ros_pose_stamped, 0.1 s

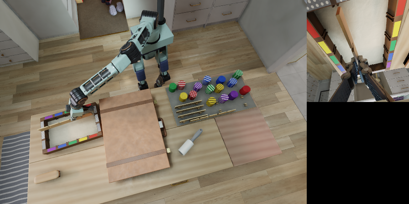R 380 -709 132, -5 -51 -86, 100 -10 0, 4. Base. Camera 862 -358 1116, -34 15 -93, 42 91 -1
pose: {position: {x: 0.3805, y: -0.7086, z: 0.1323}, orientation: {x: 0.714, y: 0.648, z: -0.197, w: 0.177}}
gripper: {position: 0.0038}
base: {forward: 0.0000, left: 0.0000, turn_left: 0.000}

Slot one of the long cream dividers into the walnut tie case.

pose: {position: {x: 0.3802, y: -0.7084, z: 0.1257}, orientation: {x: 0.715, y: 0.647, z: -0.195, w: 0.179}}
gripper: {position: 0.0000}
base: {forward: 0.0000, left: 0.0001, turn_left: 0.000}
